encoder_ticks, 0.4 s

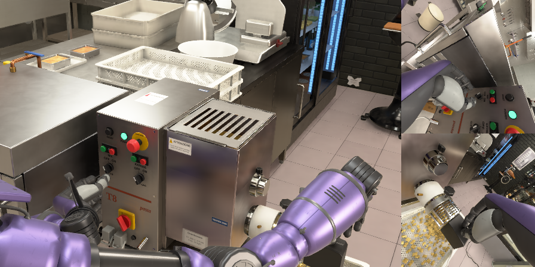R joints 63 32 -17 44 54 -68 -39, 1023 -650 853, 6 -3 -100, 91 41 4, 4, tips 27 63 218, 37 93 219, 7 94 220, -22 92 213, -48 95 191. L joints 27 -13 -60 91 114 116 7, 704 17 938, 98 21 0, 18 -85 50, 30, tips 27 -54 218, 37 -110 220, 7 -110 220, -22 -111 213, -48 -115 191. Torso joints 441. Camera -240 -968 1763, 76 49 -43, 56 -83 4
2759,2416,1853,2554,2660,1271,1603,4,27,63,218,37,93,219,7,94,220,-22,92,213,-48,95,191,2357,1900,1362,3086,3347,3370,2126,30,27,-54,218,37,-110,220,7,-110,220,-22,-111,213,-48,-115,191,441

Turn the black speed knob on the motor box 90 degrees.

2667,2381,1924,2720,2390,1278,1999,0,29,90,209,36,82,215,7,86,216,-22,90,213,-48,93,191,2356,1900,1362,3086,3348,3370,2127,31,26,-53,218,37,-110,220,7,-110,220,-22,-111,213,-48,-115,191,441
